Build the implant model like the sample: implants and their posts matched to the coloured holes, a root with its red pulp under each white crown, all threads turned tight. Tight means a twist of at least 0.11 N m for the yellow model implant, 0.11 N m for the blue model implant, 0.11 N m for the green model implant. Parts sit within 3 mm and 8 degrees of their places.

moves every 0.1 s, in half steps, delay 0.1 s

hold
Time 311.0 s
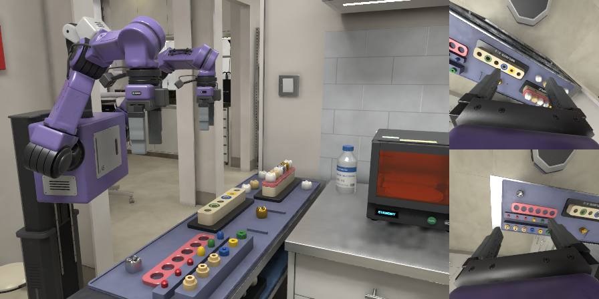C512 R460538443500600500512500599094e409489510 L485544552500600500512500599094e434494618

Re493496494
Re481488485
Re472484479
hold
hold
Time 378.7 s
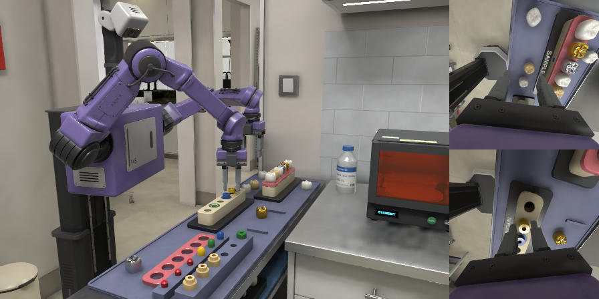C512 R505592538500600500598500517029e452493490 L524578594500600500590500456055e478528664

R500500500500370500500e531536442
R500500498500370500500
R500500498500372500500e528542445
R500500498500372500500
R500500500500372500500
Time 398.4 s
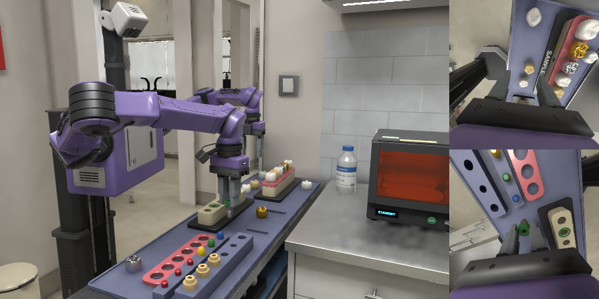C512 R502585484500600500420500559025e437515433 L524578594500600500590500456055e478528664

R482496541500454500500e511508505
R482496541502454500500
R484498541502454500500
R484498541500452500500
R484498541500452500500
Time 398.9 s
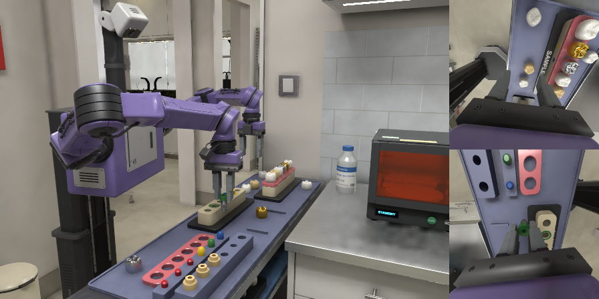C512 R499584493500600500404500528025e439517435 L524578594500600500590500456055e478529664

R484498541500454500500
R484498541500454500500e518508509
R484498541500454500500
R484500541500452500500
R482500541502452500500
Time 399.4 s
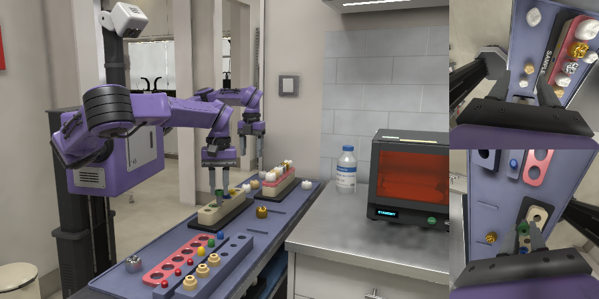C512 R495584502500600500400500493025e443517437 L524578594500600500590500456055e478529664

R484500539502454500500
R485500537500458500500
R488504530500466500500
R490512522500474500500e515514506
R495514513502484500500
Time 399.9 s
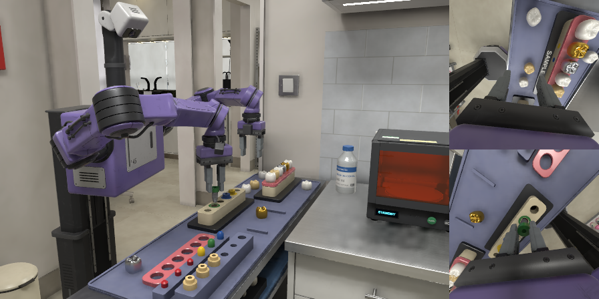C512 R492584510500600500408500461025e447519440 L524578594500600500590500456055e478529664

R496510507
hold
hold
hold
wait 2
R500504498498500500500
